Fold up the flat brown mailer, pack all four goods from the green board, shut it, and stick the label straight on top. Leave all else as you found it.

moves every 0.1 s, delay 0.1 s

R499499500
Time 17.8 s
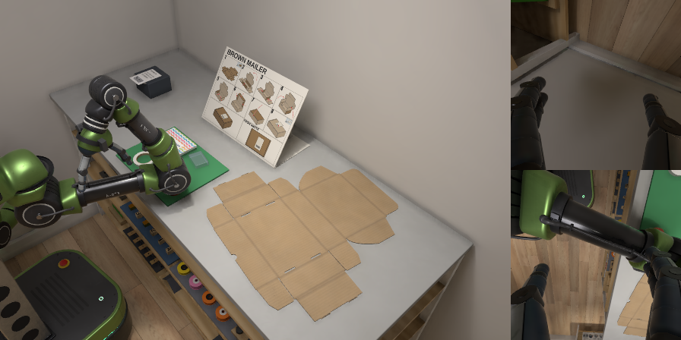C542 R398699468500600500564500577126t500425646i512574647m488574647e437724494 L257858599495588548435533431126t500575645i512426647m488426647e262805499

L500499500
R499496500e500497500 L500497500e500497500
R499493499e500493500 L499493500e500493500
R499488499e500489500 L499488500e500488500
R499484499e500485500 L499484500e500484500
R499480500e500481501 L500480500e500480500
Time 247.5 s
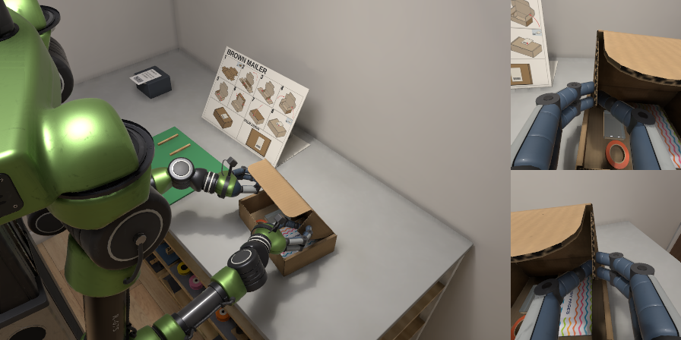C542 R533721432582529549551500414000t500492643i512507645m488506645e435696331 L504721481582529549551501414000t500506643i512492645m488492645e372696431

R494526495498495493500 L493525496507505498500
R495524496497494492500 L494523497508506499500
R495522497496494491500 L495522497510506500500
R496519499496495492500 L497518497508505500500
hold
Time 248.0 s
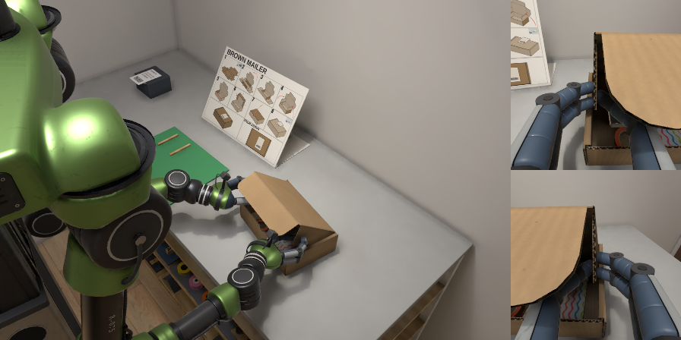C542 R531729430582521553556491418000t500492643i512507645m488506644e433695331 L501729480586521547546509412000t500506644i512491645m488492645e372696430

L501506498503502501500i500523489m500509495
hold
Rt500518490i500479491m500491496
R500503502 L501502498500501501500
hold
hold
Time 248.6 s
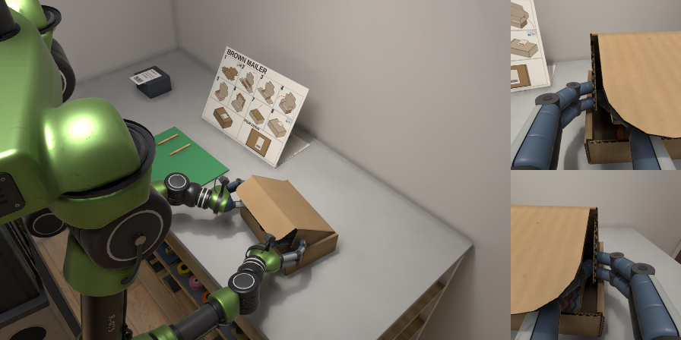C542 R531730430582519554556489418000t500492643i512508645m488506644e433695331 L501731480586520546545511411000t500506644i512491645m488492645e372696430

hold
Lt500485492i500518492m500506497
Lt500495498i500506498m500502499
Lt500501500i500499500m500499500
Lt500502500i500498500m500498500
Lt500503500i500498500m500497500
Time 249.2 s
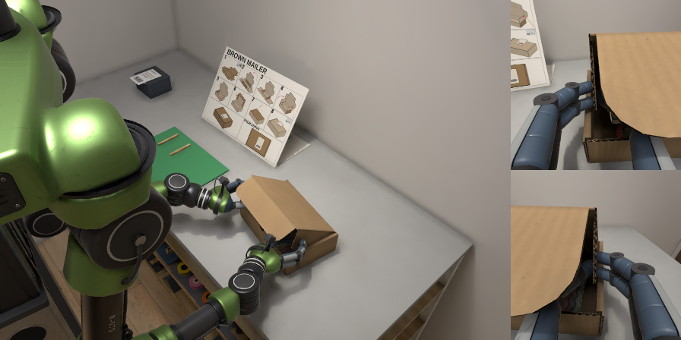C542 R531730430582520554557489418000t500492643i512507645m488506645e433695331 L501731480586520546545511411002t500508644i512487646m488490645e372696430

L501500500
Lt500502500
hold
L498500500499500500500t500505500i500498499m500497500
L485498497495499498500t500510501i500493500m500491501
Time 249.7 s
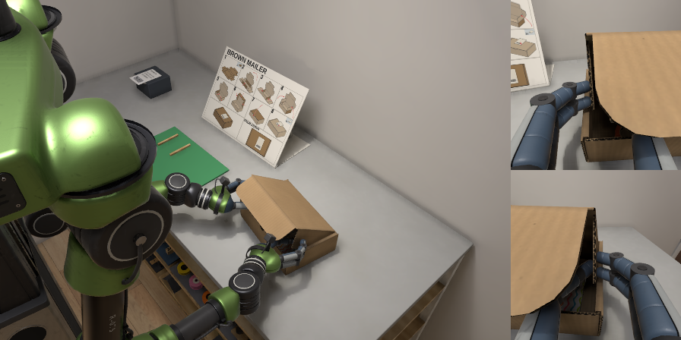C542 R531730430582520554557489418000t500492643i512507645m488506645e433695331 L501731480586521546544511411008t500511644i512485646m488487645e372696430

L469495496492497496500t500507501i500495500m500494501
L456489502496497500500t500513501i500488500m500487501
L451482511504497507500t500516501i500487501m500485501
L460472516513500515500i500489500m500488500
L472465516519504521500m500493500
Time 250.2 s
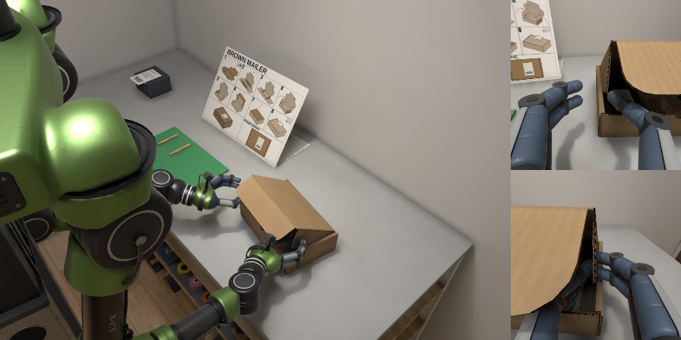C542 R531730430582520554557489418000t500492643i512507645m488506645e433695331 L486726482584524548546513412043t500530646i512470647m488470647e364692419

L485460512522508525500
L494457508523512526500i500499500
L501457502522515526500t500501500
L507459495521518525500
L515466484519521523500
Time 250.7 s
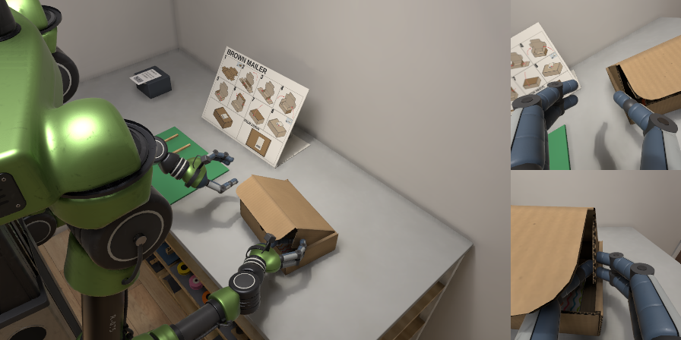C542 R531730430582520554557489418000t500492643i512507645m488506644e433695331 L484709484582538543519552417048t500533646i512468646m488468647e368693421

L523474472518525521500
L530482461516528519500
L535489455515529518500
L535498455513526515500
L532506459511522513500
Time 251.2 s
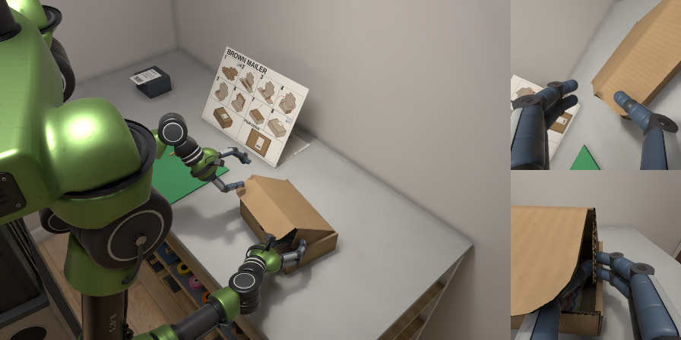C542 R531730431582520554557489418000t500492643i512507645m488506644e433695331 L495703469582552524475569433049t500533646i512468646m488468647e383699437

L527514465508517510500
Rt500514493i500484493m500493497 L521518472506513507500
Rt500505498i500494498m500498499 L513515482
Rt500499500i500501500m500501500 L506509491
Rt500498500i500502500m500502500
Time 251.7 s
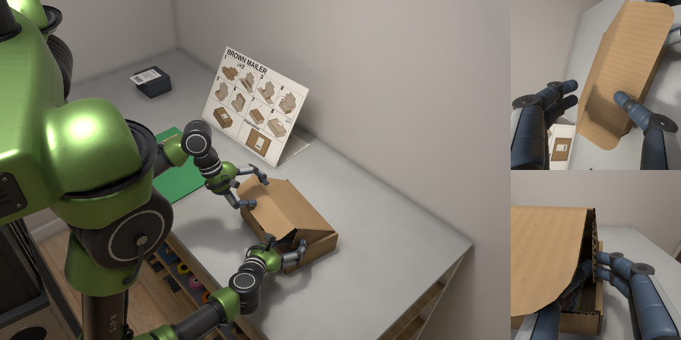C542 R531731430582520554557489418000t500491644i512508645m488507645e433695331 L503708458580559515458572444048t500533646i512468646m488468647e390699441

Rt500497500i500503500m500503500
L500500500
Rt500499500
Rt500501500
R497499498501500500500t500498500i500504500m500504500 Lt500501500
R487498490504502503500t500496501i500505501m500506501
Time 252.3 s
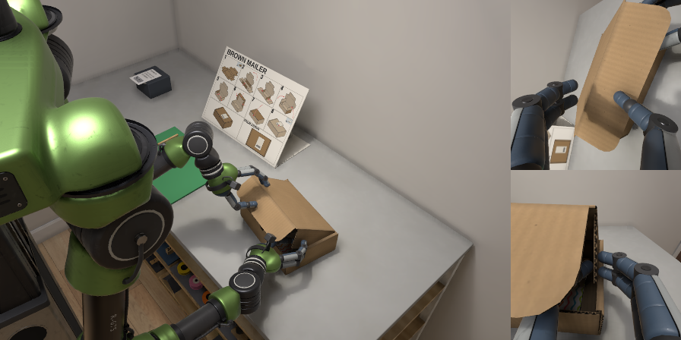C542 R531731431581521554557489419005t500489644i512511646m488510645e433695331 L504708458580559514457571444048t500533646i512468646m488468647e391699441

R476498479508504506500t500494501i500505501m500506501
R474498465506503509500
R483499458502499510500t500497501m500503501
R509497469497491510500i500501500
R534497487495481509500i500501500
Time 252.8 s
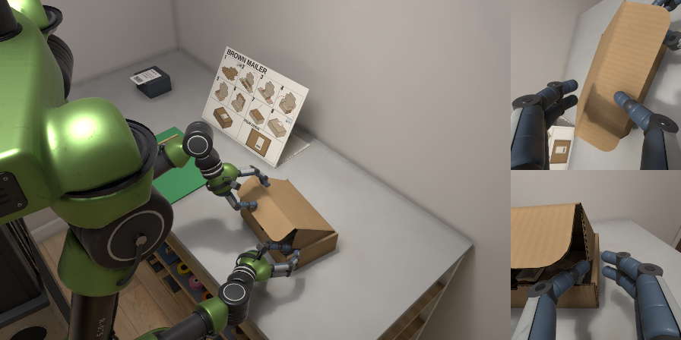C542 R524730420580525554556499417017t500483645i512516646m488516646e422691328 L504708458580559514458571444049t500534645i512468646m488468647e391699441

R545499505493470507500
R544502514492461506500
R536504518491455505500
R530504519492455505500
R519508517494465503500
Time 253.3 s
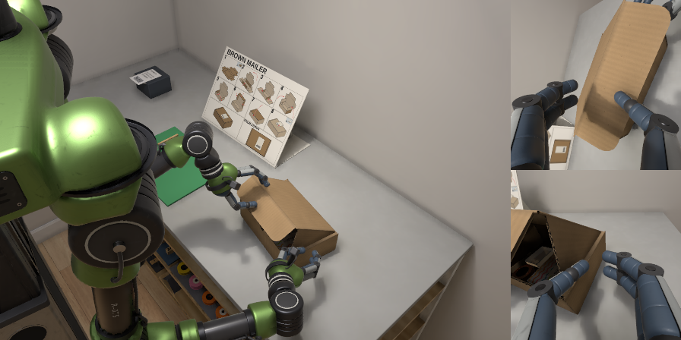C542 R538731424545537581587499451018t500482646i512517646m488517646e450699348 L504709458580559514457571444049t500534645i512468646m488468647e391699441

R510512514496479502500
R502511509498490501500 Lt500499500
R499506505
Rt500498500
Rt500497501
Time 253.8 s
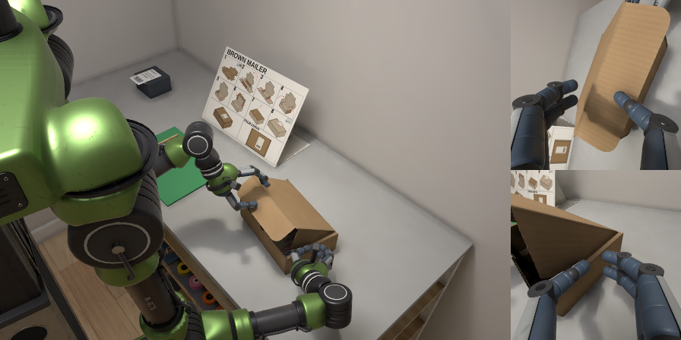C542 R541734428523541588597500475016t500484645i512517646m488517646e463699352 L503708458580558514458572444048t500533645i512468646m488468647e390699441

Lt500501500
Rt500496502
Rt500495502 L500502501
L499507502501500498500
Rt500495502 L499513504501500496500
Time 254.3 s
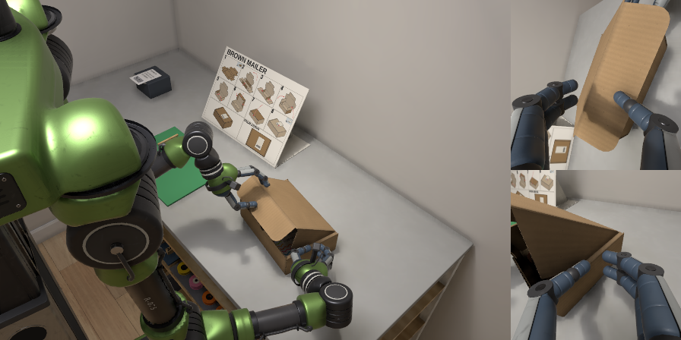C542 R541734428523541588597500475016t500484645i512517646m488517646e464699352 L504709458580558514458572444048t500533645i512468646m488468647e390699441

Rt500495502 L501516505501500494500
Rt500494502 L503517505501500494500
L505516505501500494500
L505516505501500494500
Rt500494502 L505515505501500493500
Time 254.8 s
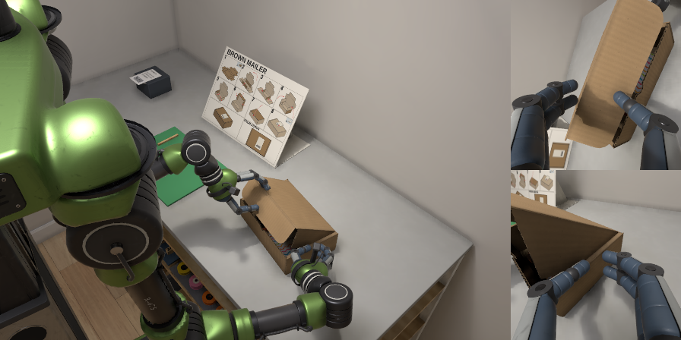C542 R541734428523541588597500475017t500483645i512517646m488517646e464699352 L505715460584552515463575445048t500533645i512468646m488468647e385699440

Rt500493502 L504515504502500493500t500502501
L503516503502500493500
L502517502501500498500
Rt500493503 L504516502498500509500
L505515502497500518500
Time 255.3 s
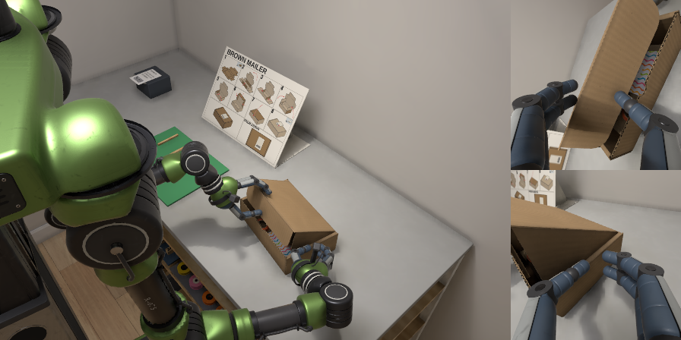C542 R541734428523541588597500475017t500483645i512517646m488517646e464699352 L506721461587546516468578447050t500534646i512468646m488467647e383699439

Rt500492503 L506512501496500521500
L504511501497500519500t500499500
L503510500497500517500
Rt500492502 L502509500497500515500m500502500
L502506500497500513500t500498499m500503500
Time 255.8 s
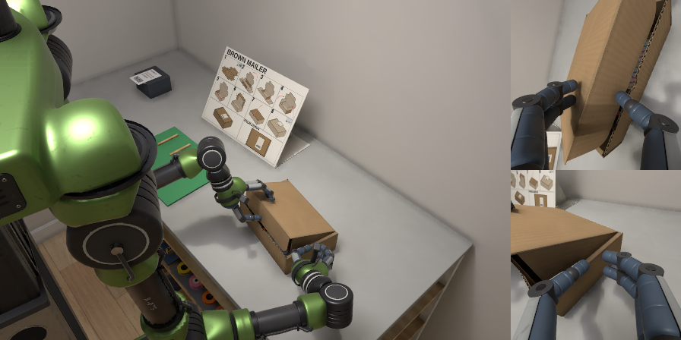C542 R542734428523541588597500475017t500483646i512517646m488517646e464699352 L507726461573567513450565444052t500536646i512468646m488465647e396699443

Rt500491502 L501504500498500511500t500496499i500502500m500503500
L501502500t500492498i500504499m500506499
Lt500493499
hold
Lt500496500m500505500
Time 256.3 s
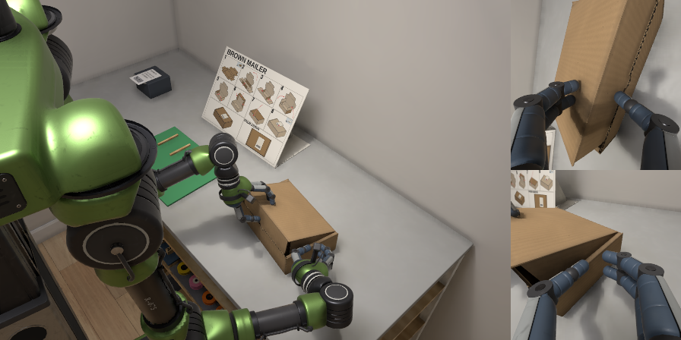C542 R542734428523541588597500475018t500482646i512517646m488517646e464699352 L507728460565575512443558442048t500533645i512471646m488465646e401699444

hold
L500501500
L495501499500500498500
L489501497500500495500
L485501493500500497500t500498500i500500501m500505500
L482502491499500502500i500499501m500505500
L484505490t500501500i500498501m500504500
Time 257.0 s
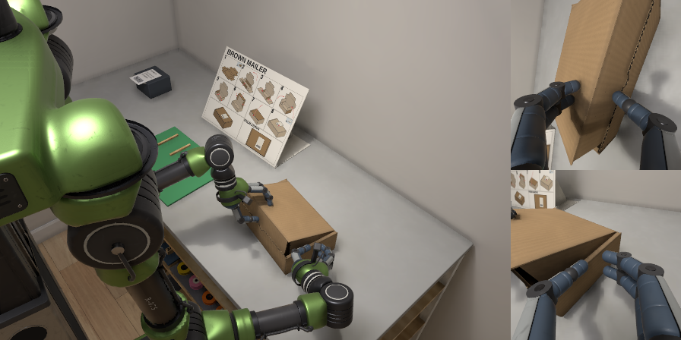C542 R542734428523541588597501475020t500480646i512517646m488517646e464699352 L505728459567573512445560443047t500531645i512471646m488464647e396699443

L487509491
Rt500495501 L490514493t500502500i500497500m500505500
Rt500496501 L493516495t500502500i500498500m500507499
Rt500497500 L494518497i500499500m500509499
Rt500498500 L495518498m500510499
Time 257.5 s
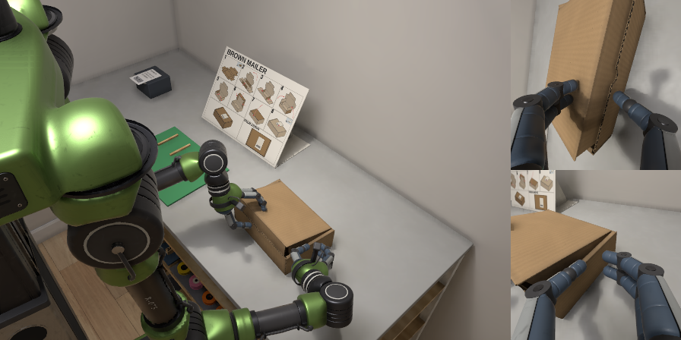C542 R542734428523541588597501475022t500478646i512517646m488517646e464699352 L501732457565575512443559442051t500533645i512468647m488462647e392699442

L496516498m500510499
Rt500499501 L498512499m500510499
Rt500499501 L499508499
Rt500500501 Lm500508498
hold
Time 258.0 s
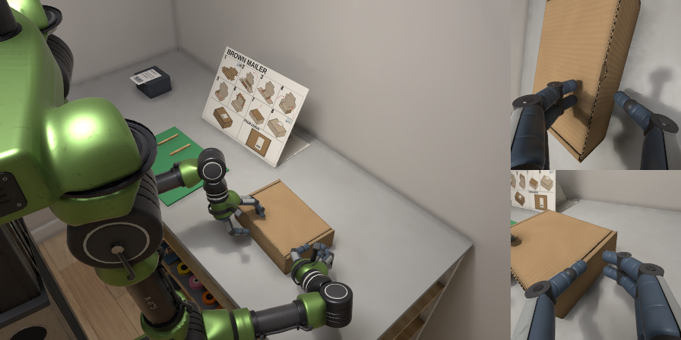C542 R541734429523541588597501475020t500480646i512517646m488517646e464699352 L500737456565575512443558442048t500533645i512468647m488468647e390699441

hold
R499498500t500500501 L495478501t500497500i500503500m500503500
R500490501t500495500i500504500m500505500 L488459505501499500500t500489500i500511500m500500501
R500483501499499499500t500487499i500511500m500511500 L474455523503498499500t500494499i500505499m500502500
R501477501499498498500t500487499 L458468541505497498500t500493499i500506499m500505500
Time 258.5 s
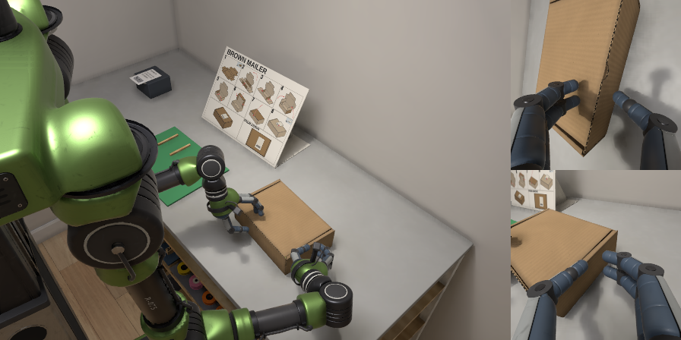C542 R542733428523542588597501475024t500478646i512519646m488519646e463699352 L498730457565575512443559442039t500528645i512473647m488471646e390699441

R505478501500494495500t500494499 L445483557507496498500t500496500i500505500m500505500
R510482503500491491500t500500499 L440491564508495497500i500504501m500504501
R515487504501488489500t500502500 L439496567508495497500m500504501
R517491505501486488500 L440498567509495497500t500494499i500504499m500505499
R518493504501486487500 L440498567509495497500t500485495i500512496m500513496
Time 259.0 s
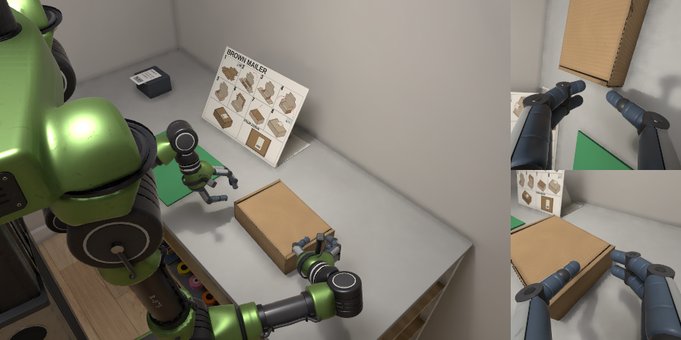C542 R545726430517540590598491485040t500470645i512528647m488528646e471698354 L477724481567571522448566445028t500522645i512478647m488477647e380698431

R518493504501487487500 L439498567509495497500t500501501i500500499m500501500
R517493504501489486500 L438498568509494497500i500497501
R516493505502491485500 L438498568509494497500t500509503
R516494505502491484500 L438499569509494497500
R516495505502491484500 L438499569509494498500
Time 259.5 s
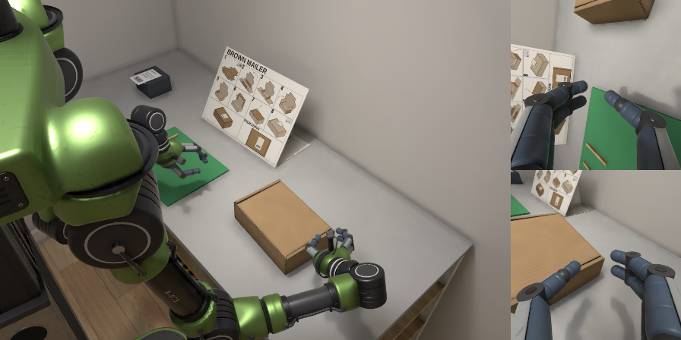C542 R552723431509536593596472501040t500471645i512528647m488528646e481695357 L453723509569564534455574450025t500522646i512480646m488479647e387697425

R517494505502491484500 L437499569509494498500
R516494504502491484500 L437498569509495498500
R516493504502490484500 L437498569509495497500
R516493504501489484500 L438498569509495497500
R517494504501488484500 L438498569509494497500
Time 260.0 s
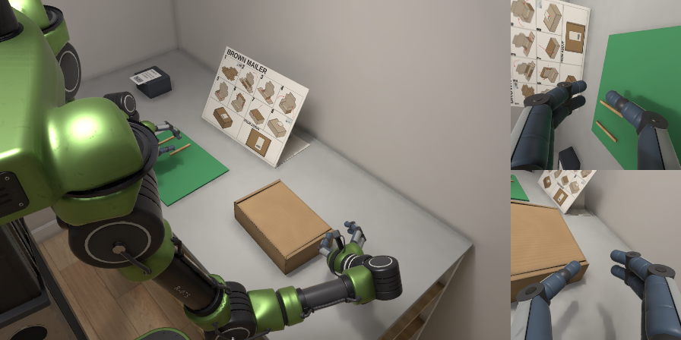C542 R559721433504531595586451512040t500471645i512528647m488528646e490692359 L429722537569557545462581456026t500522646i512479647m488479647e394699438

R517493505501487484500 L438498569509494498500
R517494505501486484500 L438498569509494498500
R517493505501485485500 L437498568509495498500
R517493504500484485500 L437498568509495497500
R518493504500483486500 L438498568509495497500
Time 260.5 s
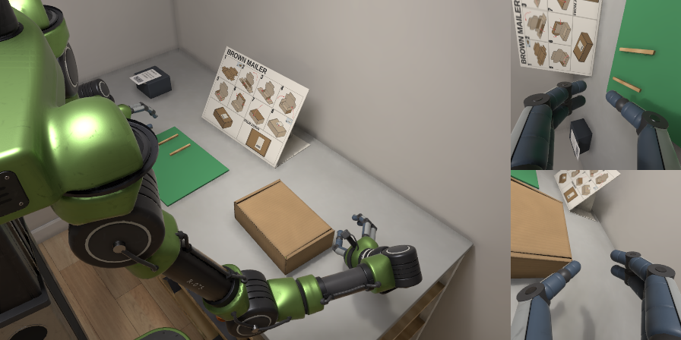C542 R566718436492530595570434527040t500471645i512528647m488528646e501686363 L404721565568548556468588464026t500522646i512479647m488479647e390698460

R518493504499482487500 L438497568508494497500
R518493505498480489500 L438497568508494498500
R518493505494479492500 L438497569508494498500
R517493505491480495500 L442497565508495498500
R512494503492485498500 L458497547506496498500
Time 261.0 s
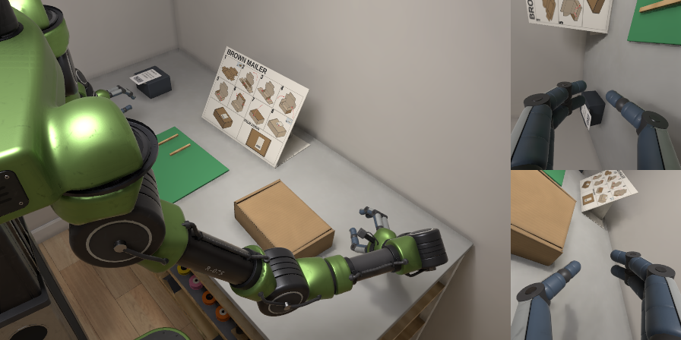C542 R573716438472535589549425545040t500471645i512528647m488528646e518671370 L380721593566538565475593472026t500522646i512479647m488479647e377688484

L475498525
hold
hold
hold
hold
